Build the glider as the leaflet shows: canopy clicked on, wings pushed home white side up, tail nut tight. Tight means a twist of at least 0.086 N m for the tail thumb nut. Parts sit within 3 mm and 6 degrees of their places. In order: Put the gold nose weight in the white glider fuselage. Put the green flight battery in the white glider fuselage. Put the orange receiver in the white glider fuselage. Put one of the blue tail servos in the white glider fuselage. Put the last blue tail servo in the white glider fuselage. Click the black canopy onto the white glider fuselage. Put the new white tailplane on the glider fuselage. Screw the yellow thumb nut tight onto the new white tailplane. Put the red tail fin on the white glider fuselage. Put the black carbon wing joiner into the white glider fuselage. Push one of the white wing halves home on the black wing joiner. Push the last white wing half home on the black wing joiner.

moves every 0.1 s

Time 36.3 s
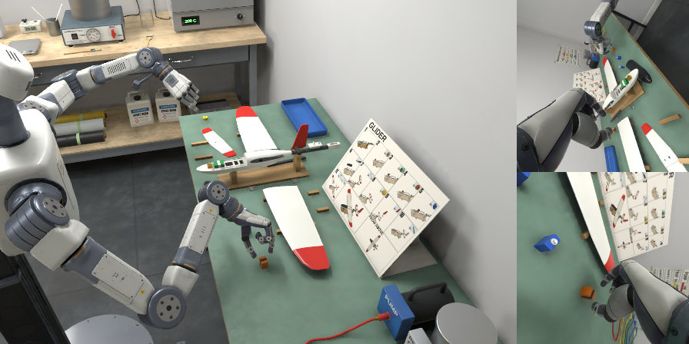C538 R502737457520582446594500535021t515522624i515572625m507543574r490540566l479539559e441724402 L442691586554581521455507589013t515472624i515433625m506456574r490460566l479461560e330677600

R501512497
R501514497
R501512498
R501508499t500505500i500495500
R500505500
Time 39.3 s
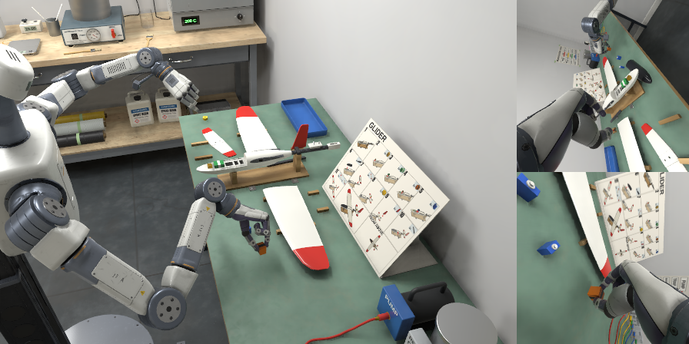C538 R501732461528583451589498546007t516531624i516561625m507545562r490542556l478542551e441723401 L442691586554581521455507589013t515472624i515433625m506456574r490460566l479461560e330677600

R489483531504482499500
R488484534504481499500
R487486536504481499500e505497507
R487488538505482499500e505497509
R487489539505482500500
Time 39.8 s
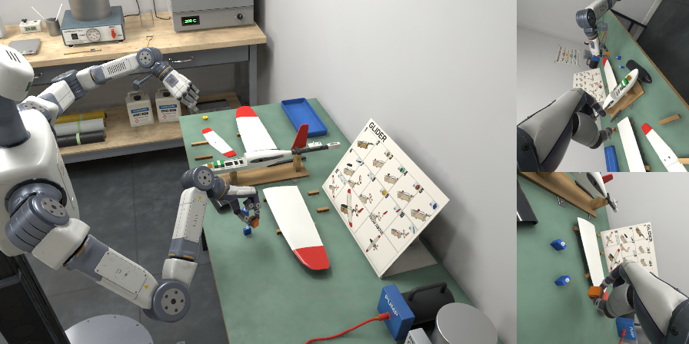C538 R495724481543585469568492573007t516531624i516561625m507545562r490542556l478542551e443722405 L442691586554581521455507589013t515472624i515433625m506456574r490460566l479461560e331677600

R487490540505481500500
R487491540504481500500
R487492540505481500500
R486492541505481500500
R486493542505481501500
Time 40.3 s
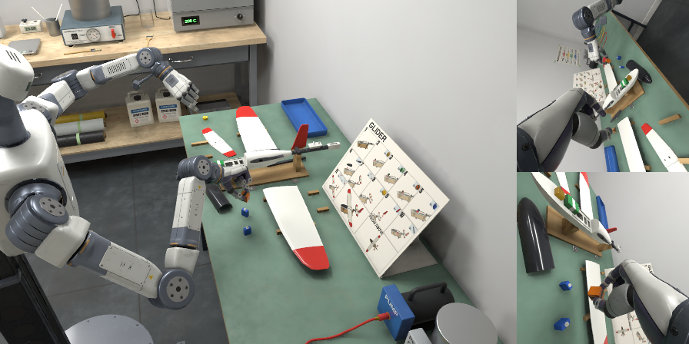C538 R488720501549586490542486590007t516531624i516561625m507545562r490542556l478542551e445721413 L442691586554581521455507589013t515472624i515433625m506456574r490460566l479461560e331677600

R487493542504482501500
R487494543505482502500
R487495543505481502500
R487496543504481502500
R487496544504481502500
